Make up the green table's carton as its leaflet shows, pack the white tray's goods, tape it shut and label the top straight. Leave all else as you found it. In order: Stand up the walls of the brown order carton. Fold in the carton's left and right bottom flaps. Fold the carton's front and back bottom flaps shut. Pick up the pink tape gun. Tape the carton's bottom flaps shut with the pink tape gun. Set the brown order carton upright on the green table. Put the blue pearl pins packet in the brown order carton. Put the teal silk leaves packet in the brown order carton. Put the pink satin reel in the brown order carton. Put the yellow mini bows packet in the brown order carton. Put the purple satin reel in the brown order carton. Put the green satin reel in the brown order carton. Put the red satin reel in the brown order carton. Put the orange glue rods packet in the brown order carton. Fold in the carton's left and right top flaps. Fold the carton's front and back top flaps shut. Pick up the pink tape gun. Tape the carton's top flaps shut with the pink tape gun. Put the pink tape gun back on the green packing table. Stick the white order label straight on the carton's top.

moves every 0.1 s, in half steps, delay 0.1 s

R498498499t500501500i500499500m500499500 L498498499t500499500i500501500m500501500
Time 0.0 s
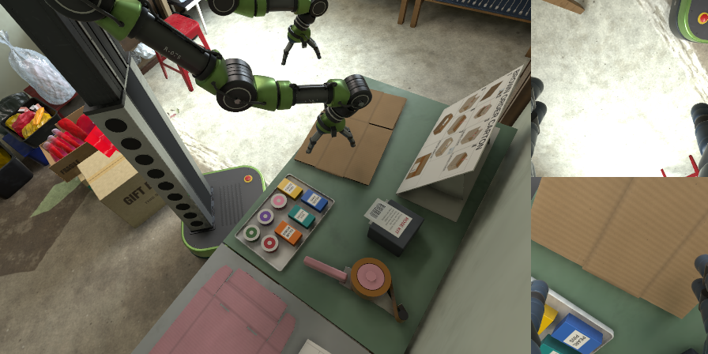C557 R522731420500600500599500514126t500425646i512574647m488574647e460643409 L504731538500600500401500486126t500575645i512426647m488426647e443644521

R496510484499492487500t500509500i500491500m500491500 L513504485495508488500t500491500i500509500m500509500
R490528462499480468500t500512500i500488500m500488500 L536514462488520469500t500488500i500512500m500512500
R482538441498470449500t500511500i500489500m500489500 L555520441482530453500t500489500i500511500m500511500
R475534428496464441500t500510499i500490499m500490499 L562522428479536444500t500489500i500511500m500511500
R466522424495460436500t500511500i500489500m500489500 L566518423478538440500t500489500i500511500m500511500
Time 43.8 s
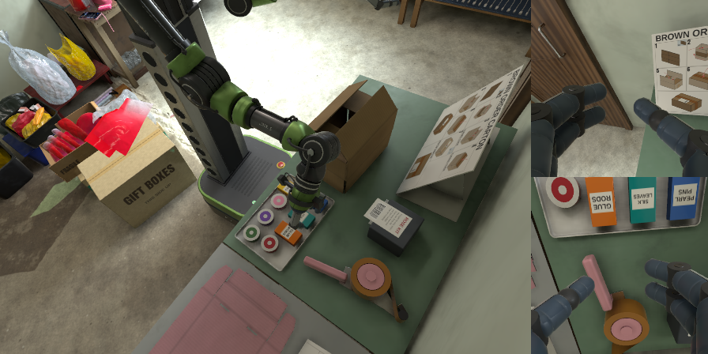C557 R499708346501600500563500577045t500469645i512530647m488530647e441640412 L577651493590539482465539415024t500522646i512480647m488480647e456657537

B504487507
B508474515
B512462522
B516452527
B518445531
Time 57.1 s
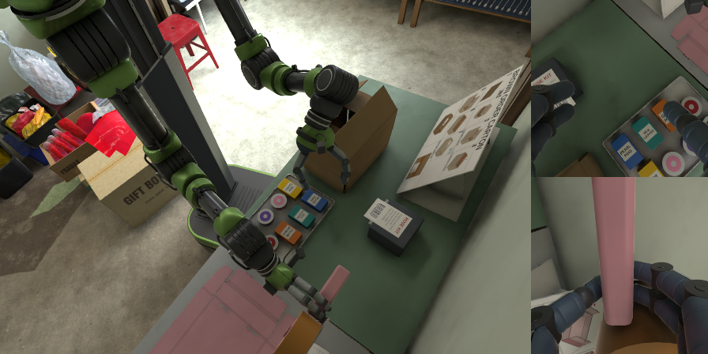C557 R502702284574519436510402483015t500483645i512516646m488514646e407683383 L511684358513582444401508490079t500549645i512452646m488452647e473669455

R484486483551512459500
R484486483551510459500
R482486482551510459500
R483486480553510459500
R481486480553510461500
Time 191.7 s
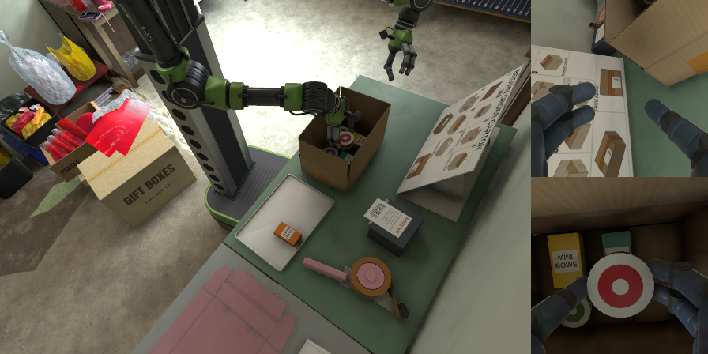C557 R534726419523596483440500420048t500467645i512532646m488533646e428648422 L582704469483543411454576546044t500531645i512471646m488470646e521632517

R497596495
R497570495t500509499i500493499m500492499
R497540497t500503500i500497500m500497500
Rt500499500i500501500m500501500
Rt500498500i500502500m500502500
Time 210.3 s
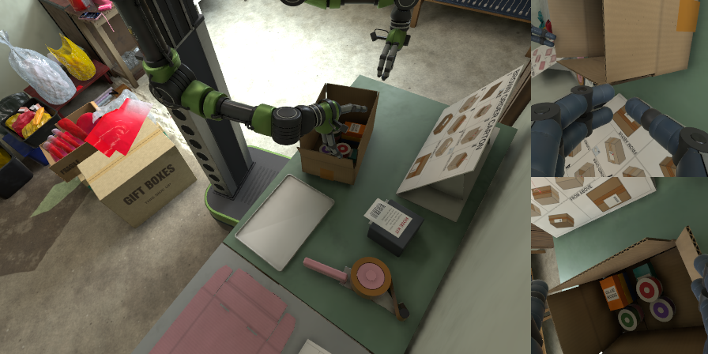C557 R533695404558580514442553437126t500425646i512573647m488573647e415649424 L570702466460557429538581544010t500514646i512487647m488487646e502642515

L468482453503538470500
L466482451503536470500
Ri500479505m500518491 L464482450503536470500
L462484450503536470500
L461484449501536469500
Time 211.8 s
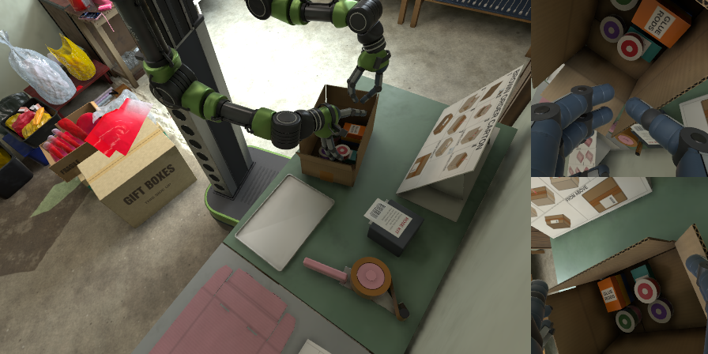C557 R533696403558580514443552437126t500425646i512558650m488587640e415649424 L544696436468587462595531490010t500514646i512487647m488487646e478648513

Ri500513497m500501499 L461502470500526479500
Ri500516496m500496502 L478500483
Ri500512497m500494504
Ri500506498m500492505
Rm500491505
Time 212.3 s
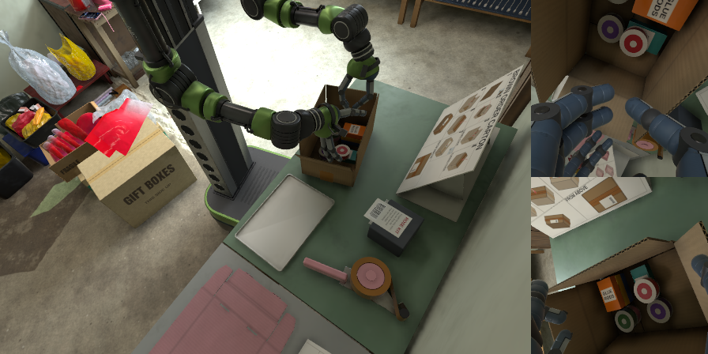C557 R533697402558580514443552437126t500425646i512573647m488584642e415649424 L539697432472589465595522479010t500514646i512487647m488487646e475648514

Rm500491504
hold
hold
R497498503m500498501 L499500502
hold
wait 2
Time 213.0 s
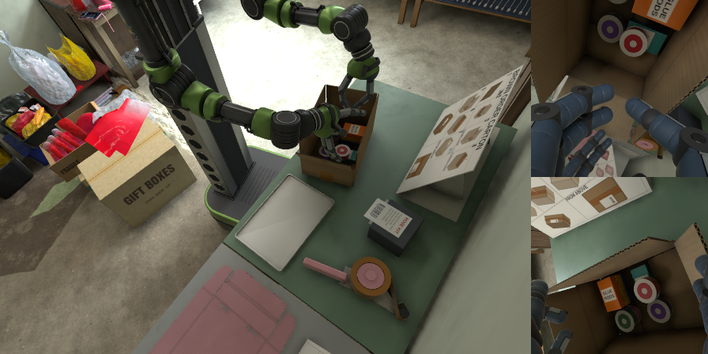C557 R533696403558580514443552437126t500425646i512574646m488574647e415649424 L539697432471589465595522479010t500514646i512487647m488487646e475648514

R498492499 L498500501
R496486499
R495480496
R495480496
R497484497
hold
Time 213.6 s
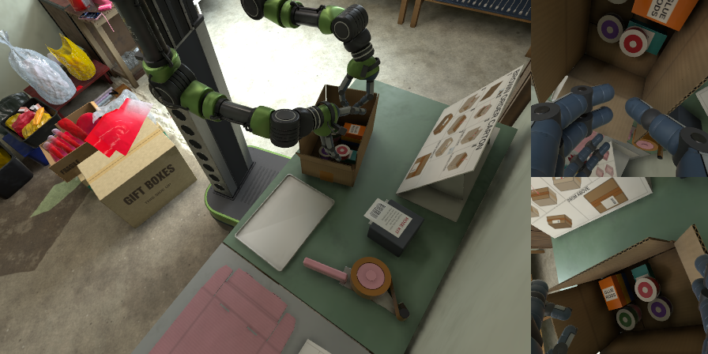C557 R532694402558580514443552437126t500425646i512574646m488574647e414649425 L539697432471589465595522479010t500514646i512487647m488487646e475648514

hold
hold
R489516472501490496500 L513500529497478518500t500501500i500499500m500499500
R480536448504480493500 L528502554494456534500
R473562455514470487500 L539504574491438547500
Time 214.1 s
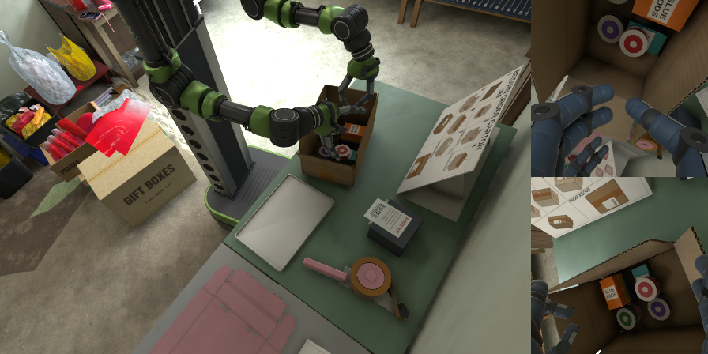C557 R531694400558580516445553436126t500425646i512574646m488574647e417649423 L540697434469588463595527484010t500514646i512487647m488487646e475648515

R474576480521470485500 L541504581489432551500
R482560499520478489500 L541504583489430551500
L538504584489428551500
L534508585489430553500
L528512583489430553500
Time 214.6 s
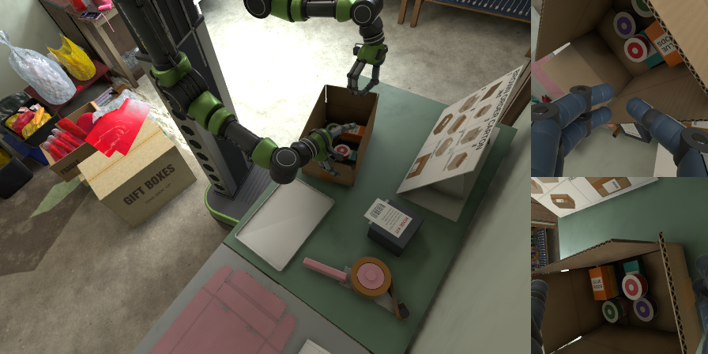C557 R528706396560573533460564434126t500425646i512574646m488574647e423649418 L549698450464571440577559525011t500515646i512486647m488486646e477648517

R497500503 L523520579489430553500
L518530574491430554500
L511542563492432556500
L507552554492434556500
L503564540492434556500
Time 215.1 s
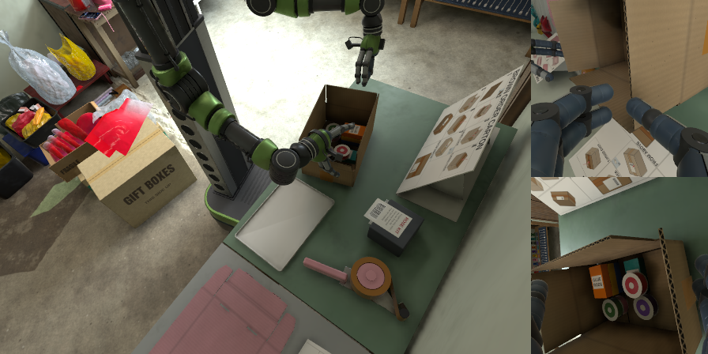C557 R527706397560573534460564434126t500425646i512574646m488574647e423649418 L554703464475554420529583547011t500515646i512486647m488486646e478648519

R498498499 L502568530493436552500
L499550518495454538500
L499528510
L499510504500490508500
hold
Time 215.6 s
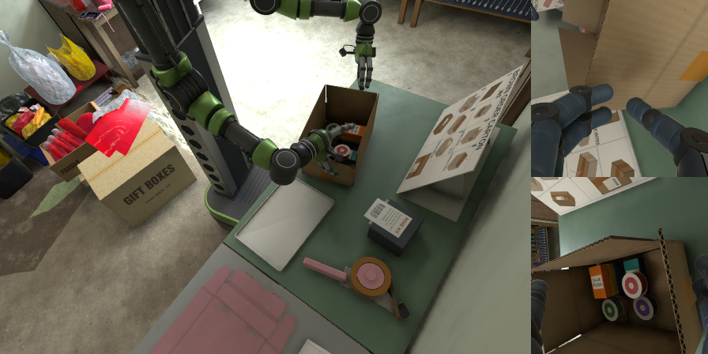C557 R528706397560573534459564434126t500425646i512574646m488574647e423649418 L555713469490546412488588547011t500515646i512486647m488486646e480648520

hold
hold
R505492518498500501500 L495498496
R512488537493498502500 L493498494
R520488554485498508500 L491498489
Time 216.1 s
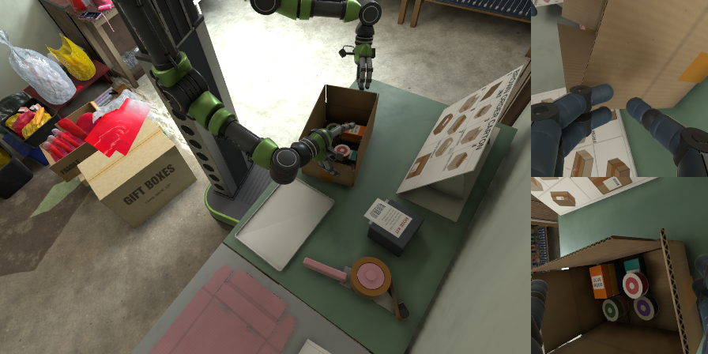C557 R529705399559574533459562433126t500425646i512574646m488574647e423649419 L554713468490546412487587547011t500515646i512486647m488486646e480648520

R523494559478498512500 L489498487
R523500559475500514500 L486496477
R522504554475500514500 L483496466
R520510552476500512500 L480498455
R521514550476500512500 L477502450
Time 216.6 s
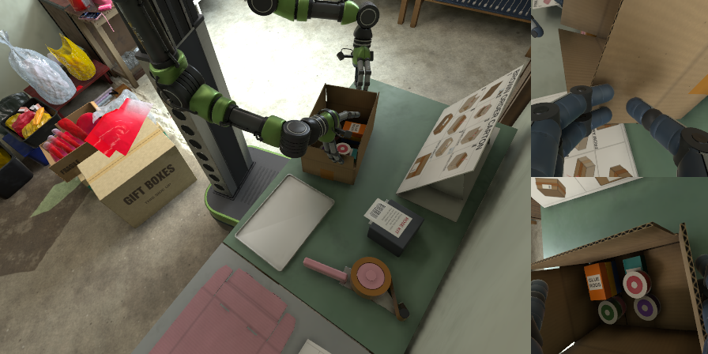C557 R533706410551583520454546424126t500425646i512574646m488577646e421649421 L552713463490546412487587547011t500515646i512488646m488486646e478648520

R520520547475500514500m500496501 L474510447
R520524547475500514500m500494502 L474518447i500496502
R518532545475500514500 L476532452
R518538545475500514500m500492503 L480542461i500495502
R517544542475500514500m500491504 L485542471i500499500
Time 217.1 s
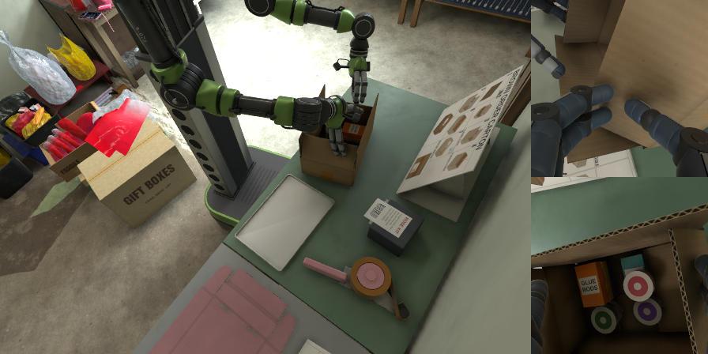C557 R538711418542591504451526417126t500425646i512574646m488580644e423649422 L548717454490546412487588547009t500512644i512485647m488486646e477648519

R516550540475500516500m500489504 L488536482t500504501
R513556535475500516500m500488505 L495524490t500506502
R512558531475500514500m500487505 Lt500507503i500501500
R509556526478500512500m500487505 L498508499t500509503
R507552521480500511500m500487505 L498500501501496498500t500514503i500497500m500496500
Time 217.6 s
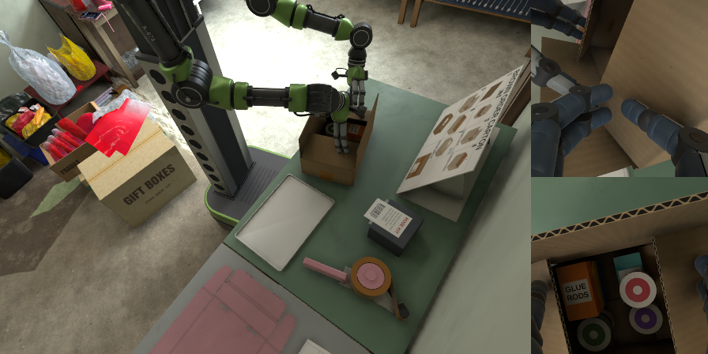C557 R540722425531594486449504414126t500425646i512574646m488577645e431648422 L546722451490546412487588547009t500512645i512486647m488486646e478648518

R502546513 L491466508500486492500t500516502i500494500m500494500
R500542506494500505500m500487505 L483428514500472485500t500513501m500494500
R495530503 L466404509498456479500t500503500
Rt500499499m500488504 L448396500495448474500t500496499
L433394495490444470500t500494499
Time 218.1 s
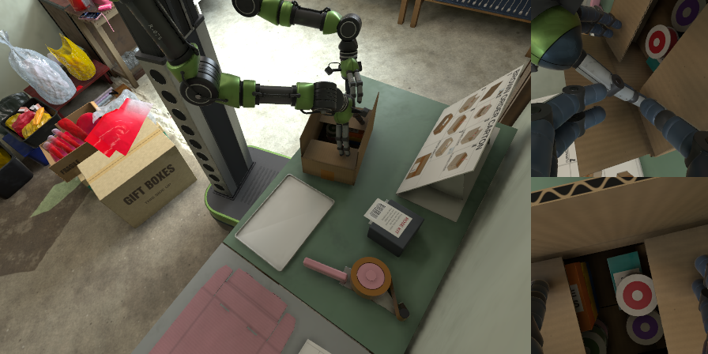C557 R541728426528594480449497414126t500425646i512574646m488573647e435647423 L543710452513546412487589544028t500526646i512480647m488480647e459649525

L423394494484444470500
Rm500492502 L408404494477448472500
Rm500493502 L393420496471456477500
Rm500494502 L380454499467468486500
Rm500495502 L377484502466480494500
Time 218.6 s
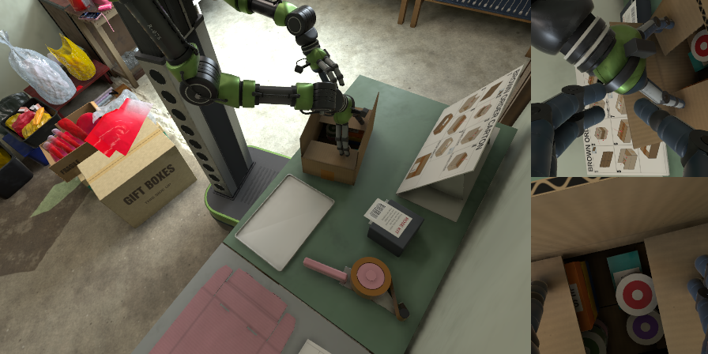C557 R541728426528594480449497414126t500425645i512574646m488570648e435647423 L525692451550529418490596527025t500522646i512480647m488480647e437640549

Rm500496502 L408502503475490499500
Rm500497501
Rm500497501 L479502500494500500500
Rm500498501
Rm500498501
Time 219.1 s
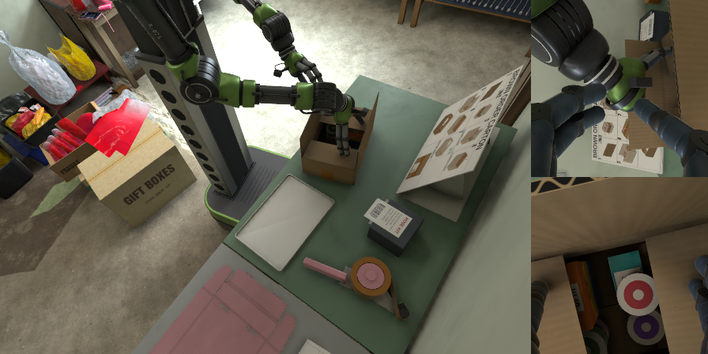C557 R541728426528594480449497414126t500425645i512574646m488571648e435647423 L513692452554520418489598516025t500522646i512480647m488480647e439636562

Rm500499500
hold
Rm500500499
Rm500501500 L501500498
Rm500501500 L501500496
hold
Rm500502499
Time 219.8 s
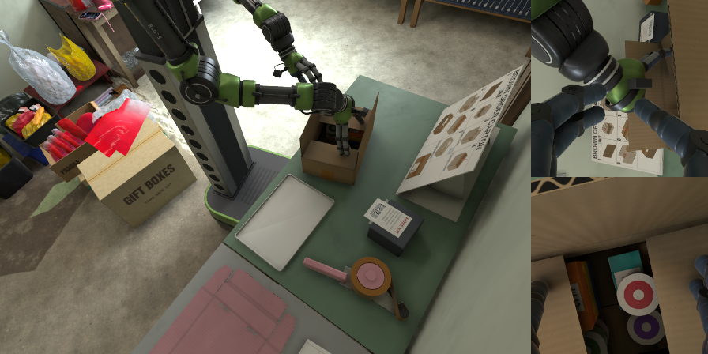C557 R541728426528594480449497414126t500425645i512574646m488571648e435647423 L514692452553519418489598516025t500522646i512480647m488480647e439636561

hold
Rm500503499 L498500499
Rt500499500
Rm500504499 L502508501
L508522500500498500500
L517534499500496500500
R497506497 L522540496
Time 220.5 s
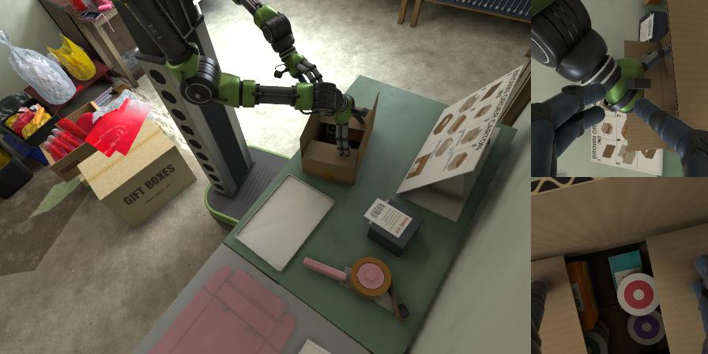C557 R541728426528594481449498414126t500425646i512574646m488574647e435647423 L514694452554519418489598516025t500522646i512480647m488480647e439637560

Rm500501499 L528538496
L537530494
L541530495
L544530498504500501500
L542534500509500505500t500507502
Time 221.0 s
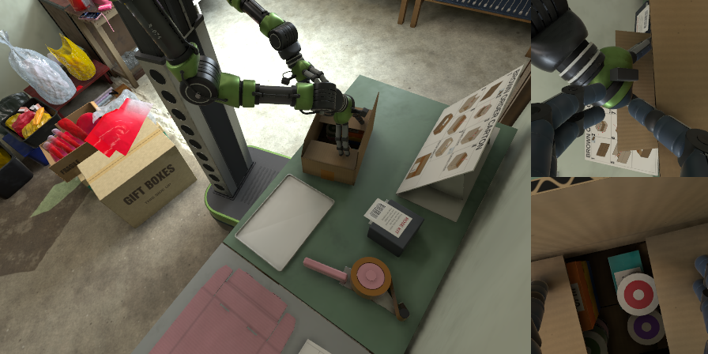C557 R541728426528594480449498414126t500424645i512574646m488574646e435647423 L521701450555519418489598516018t500515644i512480647m488480647e439640551

Rm500501500 L537540502516500511500t500510503
L532546503521500514500t500511503
L529548502522500517500t500513503
R496494499 L523550500524500517500t500514503
R496470499t500501500 L514554502526500518500t500515504
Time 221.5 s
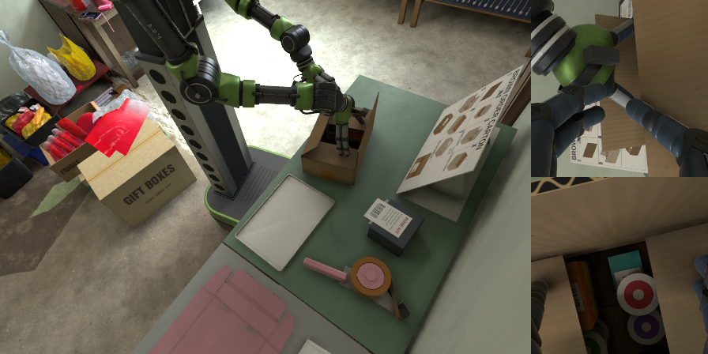C557 R541728426528594480449497414126t500424645i512574646m488574646e435647423 L529708450553531421483595526018t500515644i512480647m488480647e443644543

R498440501 L512550501527498516500t500513503
R497416503500498500500 L506550502526498518500t500510502
R499398504m500499500 L500550500526500518500
R497390503t500499500 L494550500526500518500
R507394498501496502500 L491542502523500515500
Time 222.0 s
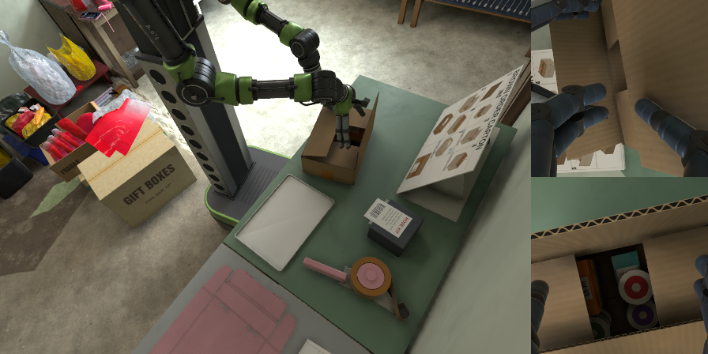C557 R541714427528594481450498414126t500426646i512574646m488574646e431648423 L531719450548551429472586542026t500523646i512480647m488480647e450646538

R527402487504494507500 L493530504t500507501
R551426473507490512500
R576456461510486517500 Lt500508502
R572480460510486517500
R550490473
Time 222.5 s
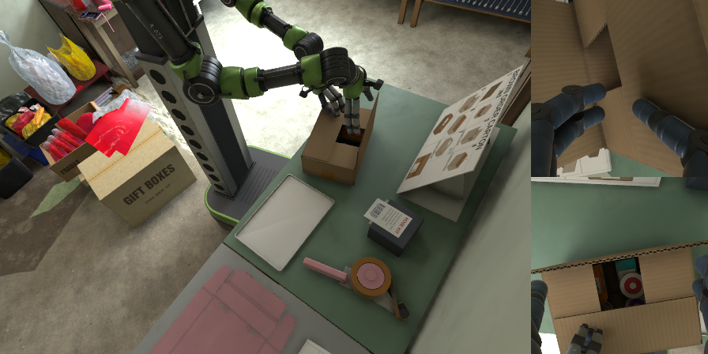C557 R550699423523596486455498411126t500424646i512574646m488574646e445645421 L530723450546558433468581548023t500520645i512480647m488480647e452647536

hold
Lt500511503
Lt500512503
hold
R502502499499500502500 Lt500512503
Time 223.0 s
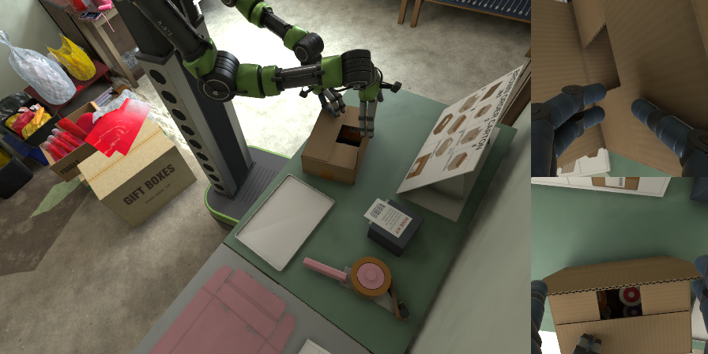C557 R554698420520597489458498409126t500424646i512574646m488574646e450643420 L530723450546558433467581549023t500520645i512480647m488480647e452647536

R520516487503496505500
R536532477504494509500 Lt500513503
R536556477
R518568487503496505500 L495508503
R486554504
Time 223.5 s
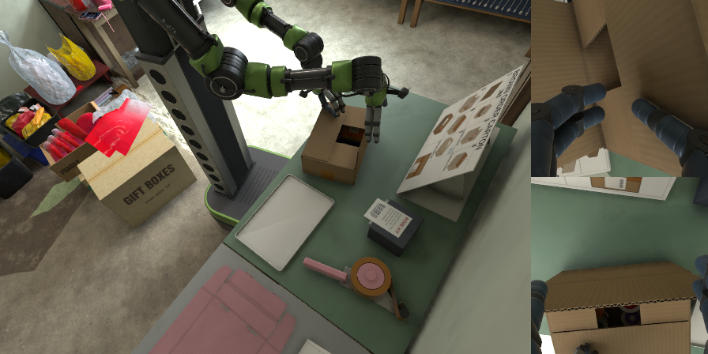C557 R559704417516598491460498408126t500424646i512574646m488574646e458639417 L530723450546559433467581549023t500520645i512480647m488480647e452647536

R458528515 Lt500514503
R441508525
R432504526
R432508528 Lt500514502
R434516527
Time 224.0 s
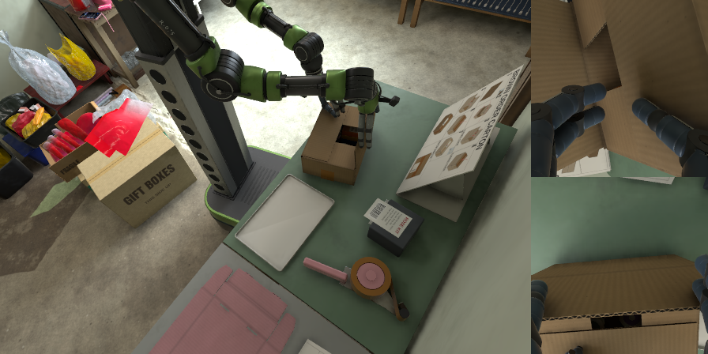C557 R550709421516598492461498408126t500424646i512574646m488575646e448644419 L530722450546559433467581549023t500520646i512480647m488480647e452647536

R438530526m500498501
R445544524 Lt500514503
R453556520m500496502
R465566515t500501500 Lt500514503
R474574509m500495503
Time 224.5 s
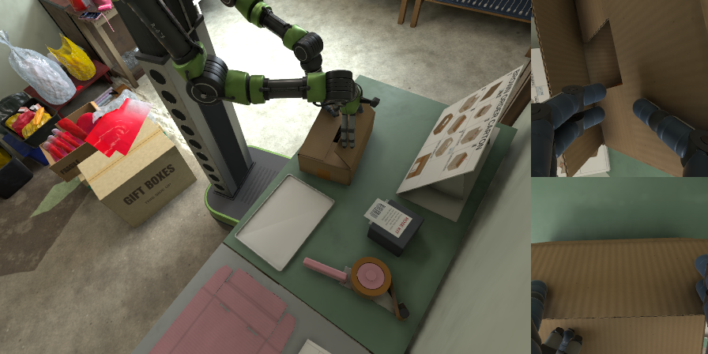C557 R540716425516598492461498408126t500424645i512574646m488577645e439646421 L530722450545559433467581549024t500521645i512480647m488480647e452647536

R486574504m500494503
R494556500t500503501m500493503 Lt500514503
hold
Rm500493502
Rt500504502m500493502
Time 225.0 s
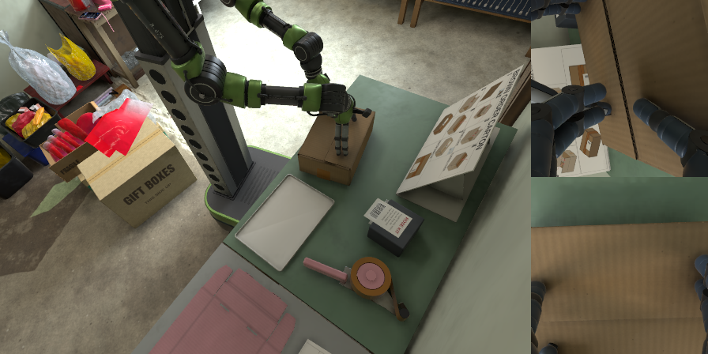C557 R537726426515599492461498408126t500423644i512574646m488576646e440646421 L530722450546559433467581549024t500521645i512480647m488480647e452647536

hold
R502500499m500492503
R507466496t500505502
R517430492t500505502m500492503 L498506499498500499500
R534410485 L500486500491500493500
R545414482 L502464501481500486500
